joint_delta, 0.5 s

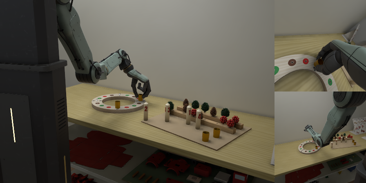R joints 5 28 73 -35 -88 69, 693 -163 59, 0 0 -100, 24 -97 0, 20, tips 17 36 148, 31 75 150, 8 75 150, -13 52 67. Torso joints 647. Base. Camera -813 -559 506, 93 26 -26, 27 -96 1

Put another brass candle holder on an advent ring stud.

R487628272485382825485t503515496i499494498m500492497r500499500 B500500500
